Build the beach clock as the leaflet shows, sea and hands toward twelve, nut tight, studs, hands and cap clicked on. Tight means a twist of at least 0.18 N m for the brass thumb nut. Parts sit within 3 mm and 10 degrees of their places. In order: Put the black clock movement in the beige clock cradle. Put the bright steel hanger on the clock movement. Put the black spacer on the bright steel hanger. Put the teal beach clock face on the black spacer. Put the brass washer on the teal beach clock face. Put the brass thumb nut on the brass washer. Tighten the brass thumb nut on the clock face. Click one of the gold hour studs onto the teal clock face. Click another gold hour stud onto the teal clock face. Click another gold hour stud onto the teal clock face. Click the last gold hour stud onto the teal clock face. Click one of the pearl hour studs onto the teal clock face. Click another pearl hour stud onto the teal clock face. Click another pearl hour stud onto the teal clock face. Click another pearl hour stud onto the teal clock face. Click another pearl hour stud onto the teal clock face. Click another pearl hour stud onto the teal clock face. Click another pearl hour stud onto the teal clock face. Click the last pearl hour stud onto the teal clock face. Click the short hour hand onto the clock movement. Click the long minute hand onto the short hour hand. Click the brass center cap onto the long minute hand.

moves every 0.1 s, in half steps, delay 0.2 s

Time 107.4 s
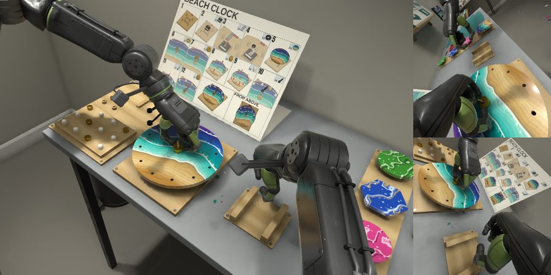C543 R536626347500600500487500599010t517529606i517565607m506543574r490540566l478539560e528579249 L492636381500600500408500538015t517474606i517432608m506456574r490460566l479461559e404556406

L496498499502466500500
L496498499500466500500e523454461
L496496499500466500500e511482484
L498498500500464500500e507494493
L498498500500462500500e504506503
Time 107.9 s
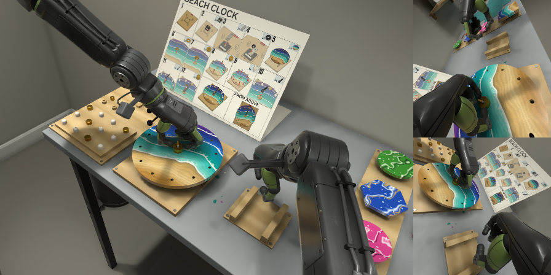C543 R536626347500600500487500599010t517529606i517565607m506543574r490540566l478539560e528579249 L491636381499600500400499507015t517474606i517432608m506456574r490460566l479461559e409542396

L498498500500460500500e500520514
L498498500500460498500e501526518
L498500498500454498500e507534519
L496500497500430500500e523548520
L496498497500406500500i500505500e548546504
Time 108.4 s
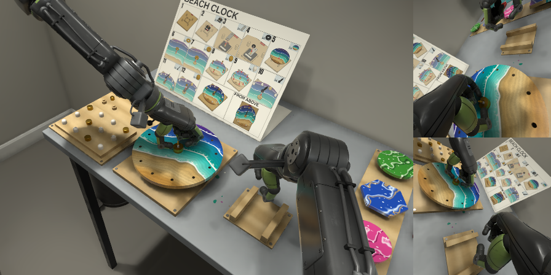C543 R536626347500600500487500599010t517529606i517565607m506543574r490540566l478539560e528579249 L491636381500600500404500471015t517474606i517432608m506456574r490460566l479461559e409547400

L496498497500396500500
L497500495500404500500i500505500
L499498496500442500500i501505500
L498500498500490502500i501505500e514498490
L498500502500546502500t500498499i500502498
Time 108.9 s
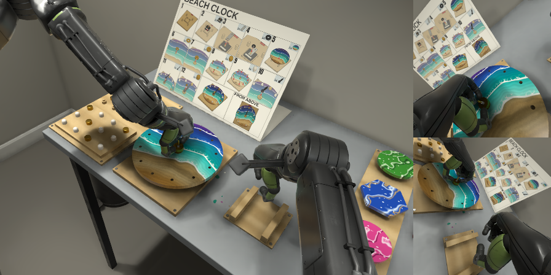C543 R536626347500600500487500599010t517529606i517565607m506543574r490540566l478539560e528579249 L491636381501600500456500410013t517474606i518437608m506456574r490460566l479461559e423553396

L498500502500588500500t501494498i501504497m500500498r500500498l500500498e435504540
L498500502500606500500t500491497i501507496m500500497r500500497
L498500502500604500500m500500497l501500497e431516539
L500500502500586500500t499493497m500500497r500500497e452502520
L500500502500566500500m500500497r500500497l501499498
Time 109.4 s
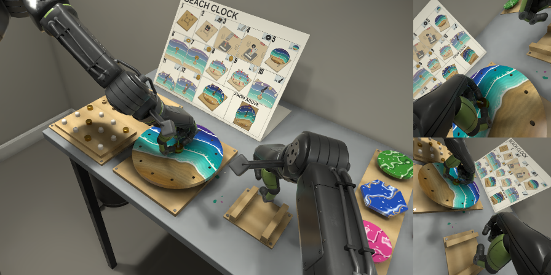C543 R536626347500600500487500599010t517529606i517565607m506543574r490540566l478539560e528579249 L491636381499600500412499452011t518472607i518437608m506456571r490460564l479461558e408555404

L500500502500558500500m500500497l500500498
L502500502500556500500m500500497r500500497l500500498e483528519
L502502502498556498500e483560530
L502502502498558498500i502509496m500500497r500499497l500499498e482582534
L500502502498558500500e491588527
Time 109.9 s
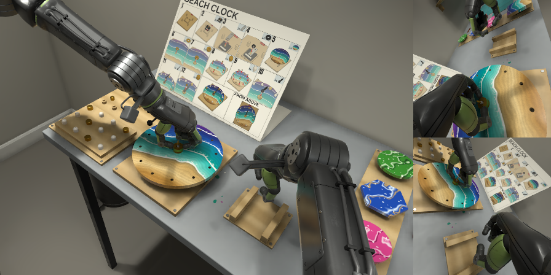C543 R536626347500600501487500599010t517529606i517565607m506543574r490540566l478539560e528579249 L491636381499600501401499512011t518472607i518437608m506456567r490460560l479460554e401561409

L500502500498562500500e503590519
L500502500498574500500m500499498r500499498l500499498
L500502500498582500500
L500504498498592500500
L500504498498604502500t498494497i501509496r499498499e586532470
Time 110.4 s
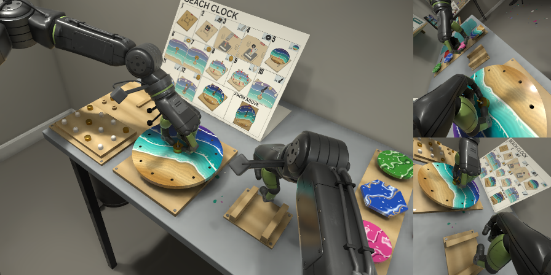C543 R536626347500600500487500599010t517529606i517565607m506543574r490540566l478539560e528579249 L491636381500600501426499567011t519472607i518436608m506456564r490459557l478459552e404581413

L500504498498608502500
L501504496498610500500
L499504496500610500500e600506435
L499502496500608500500
L496502497500606500500
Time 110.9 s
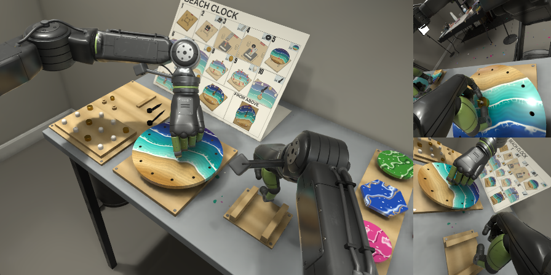C543 R536626347500600500487500599010t517529606i517565607m506543574r490540566l478539560e528579249 L492636381501600500515500599011t519471606i518436608m506455563r490457556l478458551e428586401

L496502497500606502500e566484432
L496502497500608502500e555456434
L496502497500606500500e539446446
L496502497500572500500
L498500500500528502500
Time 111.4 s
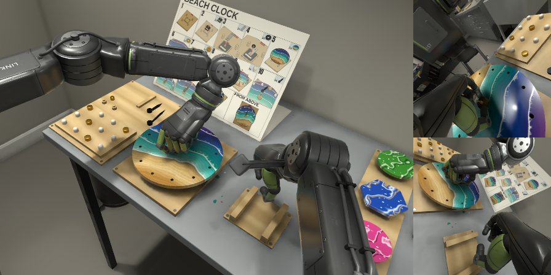C543 R536626347500600500487500599010t517529606i517565607m506543574r490540566l478539560e528579249 L491636381501600500591500541011t518471606i518436608m506455563r490457556l478458551e444578386

L498502500500506502500
hold
L498498500
hold
hold
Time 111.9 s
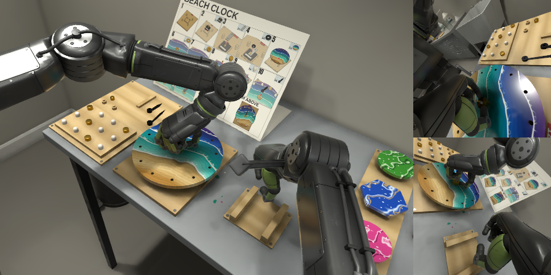C543 R536626347500600500487500599010t517529606i517565607m506543574r490540566l478539560e528579249 L491636381500600500598500520011t518471607i518436609m506455563r490457556l478458551e445577384

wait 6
Lt499497499i501505498
L498500500t500499500i500501500
L498502498t500502500i500498500
Lt500504500i500496500
hold
Lt500502500
L496498501500480498500m500501504r500501502l500501501
L496498499500438498500t500499500m500500506r500502506l501502505e491508517
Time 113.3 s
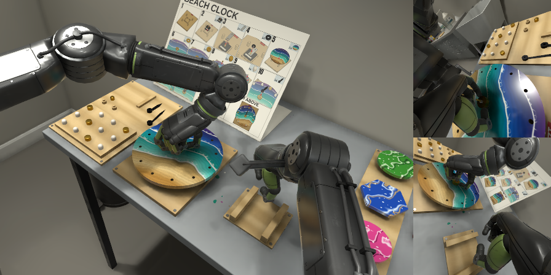C543 R536626347500600500487500599010t517529606i517565607m506543574r490540566l478539560e528579249 L491637380500600500598500520016t518475607i518432609m506455563r490457556l478458551e445577384

L498498502500404500500i499500499m500500506r500501504l500501504
L500498502500392500500m500500506r501503504l500501503e462508546
L500498502500392500500m500501505r501502504l500500502
L498496502500392500500e429490563
L498498502498392500500m500500502r500500502l501500502
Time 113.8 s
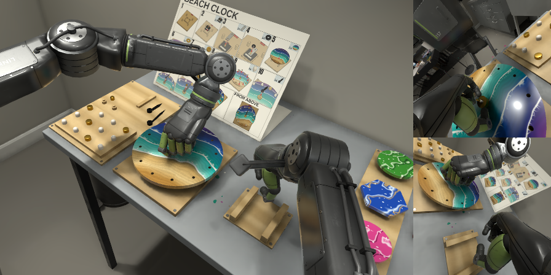C543 R536626347500600500487500599010t517529606i517565607m506543574r490540566l478539560e528579249 L492637381500600501552499585015t518474607i517432608m506456572r490460562l478460555e436578394

L497496504498390498500r499500502e404500565
L497496504500390498500l500500502
L497496504500392498500r500499501l500500502e408474540
L498496502500396498500r500499501
L498496500500404498500e440442508
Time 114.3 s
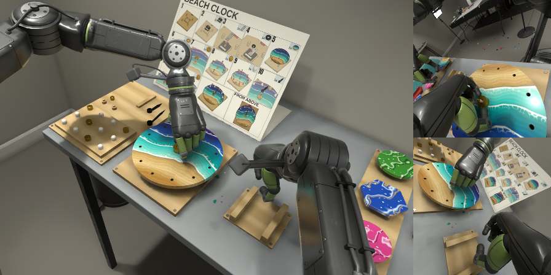C543 R536626347500600500487500599010t517529606i517565607m506543574r490540566l478539560e528579249 L492637381499600501454499589015t518474607i517432608m506456574r490460565l478460558e412574409

L496496499501414496500
L496496499501434496500
L498496498500454498500e502438476
L500498498500464500500
L498498500500466500500e521434459
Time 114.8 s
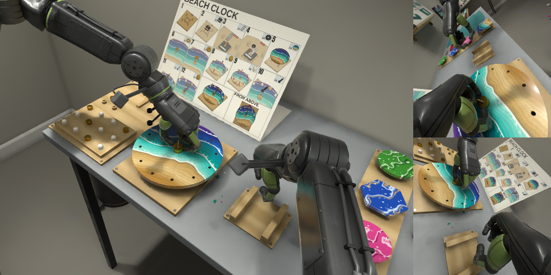C543 R536626347500600500487500599010t517529606i517565607m506543574r490540566l478539560e528579249 L491636381500600500407500538015t518474607i517432608m506456574r490460566l478460559e404557407

L498496500500468500500
L496496499500468500500e523448457
L496498499500466500500e514472474
L496498499500462500500e510488487
L498498500500462500500e506500499
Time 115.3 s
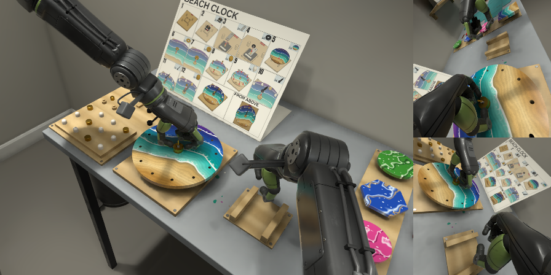C543 R536626347500600500487500599010t517529606i517565607m506543574r490540566l478539560e528579249 L491636381500600500400500507015t518474607i517432608m506456574r490460566l478460559e409543397

L498498500500462500500e500516512
L498500500500460500500e499526518
L498498500500460498500e503528517
L496498497500440498500e515540519
L496498497500414500500t500497500i500502500e536552514
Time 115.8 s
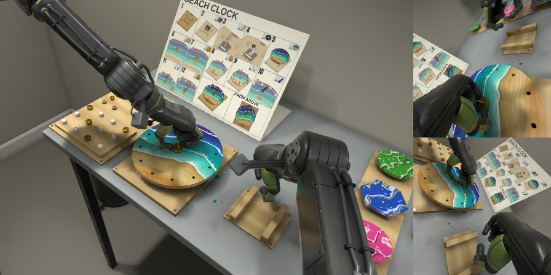C543 R536626347500600500487500599010t517529606i517565607m506543574r490540566l478539560e528579249 L491636381500600500404500471015t518474607i517432608m506456574r490460566l478460559e409547399

L496498497500398500500t500495500i501505500
L496500497500394500500t500500499
L499498496502426500500t500501500i500505500
L501500496500470502500i500505500
L498502500500524502500t500498499i500501499
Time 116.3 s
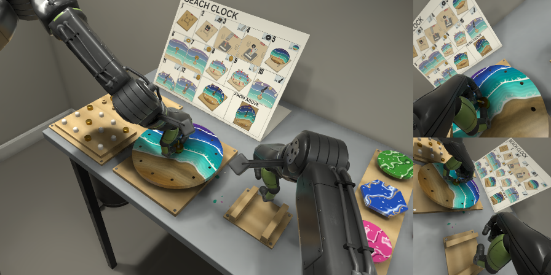C543 R536626347500600500487500599010t517529606i517565607m506543574r490540566l478539560e528579249 L491636381501600500457500410013t517474606i518436608m506456574r490460566l478460559e422553396

L498500502500576502500t501495498i501503498m500500498r500500498l501500499e445502536
L497498504500602500500i501503498m500500497r500500497l501500497
L497498504500608500500t500494498i501506497m500500497e422514544
L499500504500594500500i501507497m500500497r500500497e441506527
L500500502500572500500t498494498i501508497m500500497r500500497l500500498e466496511
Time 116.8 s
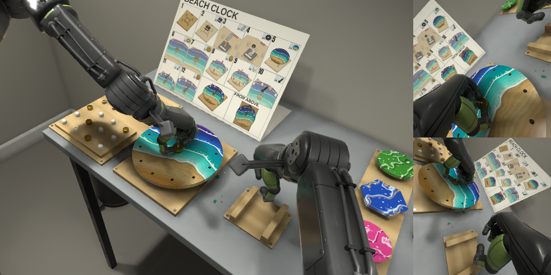C543 R536626347500600501487500599010t517529606i517565607m506543574r490540566l478539560e528579249 L491636381499600500416499445011t519473606i518436608m506456572r490460564l479460557e413554402

L500500502500560500500t498493497m500500497l500500498
L502500502498558498500i502509496m500500497r500500497l500499498
L502500502498558498500e479550527
L502500502500556500500m500500497r500499497l500499498e484578534
L502502502498556500500e489588531
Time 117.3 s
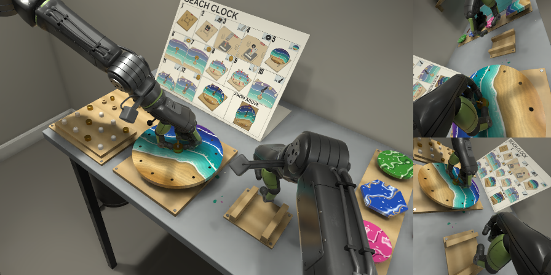C543 R536626347500600501487500599010t517529606i517565607m506543574r490540566l478539560e528579249 L491636381499600500401499513011t519472607i518436608m507456567r490460560l479459554e402559408

L502502502498560500500e496592524
L500502500498570500500t497493497m500499498r500499498l500499498
L502502500498580500500
L502502500498590500500
L502502498498600500500r499498499
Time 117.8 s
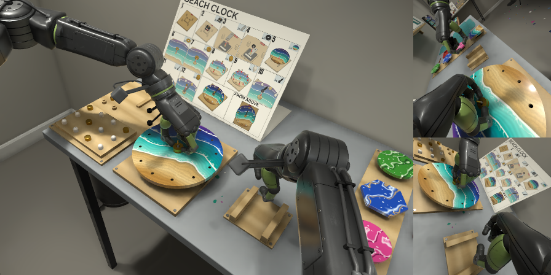C543 R536626347500600500487500599010t517529606i517565607m506543574r490540566l478539560e528579249 L491636381499600501427499569011t519472607i518436608m507455563r490459556l478458551e404580413

L500502498498606500500e587524464
L500502498498608500500
L501502496498610500500
L501502496498610500500e597502431
L499502496500608500500
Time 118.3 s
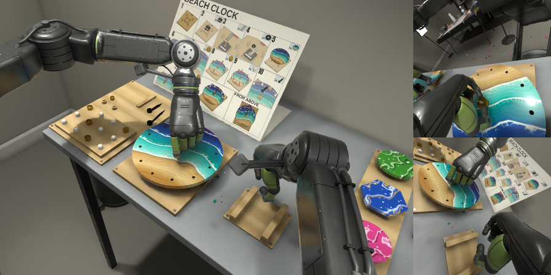C543 R536626347500600500487500599010t517529606i517565607m506543574r490540566l478539560e528579249 L491636381500600500517499599011t519472607i518436608m507455563r490457556l478458551e426586403

L496502497500608500500e574488431
L496502497500610500500e561470435
L496502497502610500500e546450441
L496500497500586500500
L498500498500542502500e516484476
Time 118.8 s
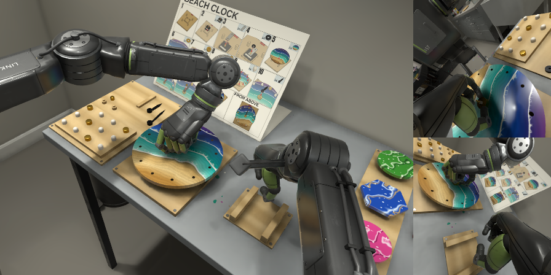C543 R536626347500600500487500599010t517529606i517565607m506543574r490540566l478539560e528579249 L491636381501600500593499537011t518472607i518436608m507455563r490457556l478458551e443579386

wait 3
Lt499497499i500505498
Lt501500500i500501500
Lt500502500i500498500
Lt500504501i500496500
Li500497500
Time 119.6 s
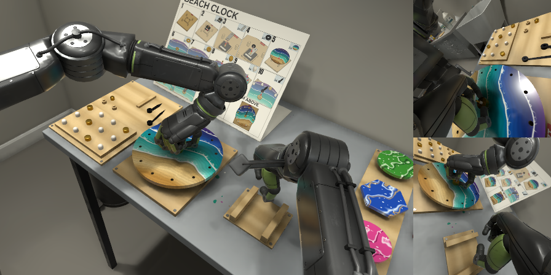C543 R536626347500600500487500599010t517529606i517565607m506543574r490540566l478539560e528579249 L491636381500600500598500520011t518472607i518435609m507455563r490457556l478458551e445577384

Lt500501500
L498498500500476498500t500500499m500501504r500501502l500501501
L498498500500432498500t499499499i499500499m500500506r500502506l501502505
L498498502500402500500m500500506r500501504l500501503e474514534
L499498504500394500500m500500506r500501503l501501505
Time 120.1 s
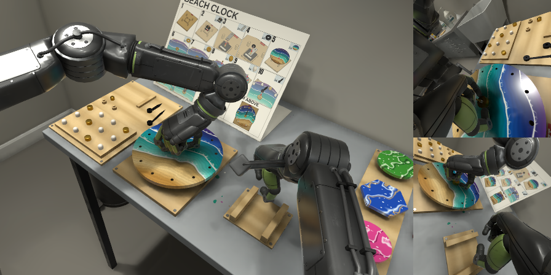C543 R536626347500600500487500599010t517529606i517565607m506543574r490540566l478539560e528579249 L492637380500600500594499534016t518475607i518432609m507456565r490458557l478459551e444578386

L499498504500392500500m500501505r501502504l501501504e440500559
L498498502498392498500e428488565
L498498502498392498500r500501503l500501502
L498496502500392500500m500500501r500500502l500500501e407500562
L498496502500392498500l500500501
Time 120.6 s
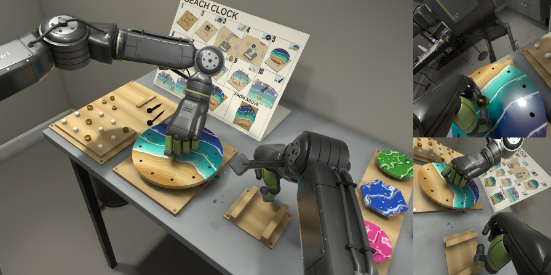C543 R536626347500600500487500599010t517529606i517565607m506543574r490540566l478539560e528579249 L492637381500600501522499598015t517474606i517432608m507457573r491461564l479461558e426577402

L498496502500392498500r500499501e406474539
L498496502500396498500r500499501e423452522
L498496502501404496500
L496496499501416496500e465426490
L496496499498438498500
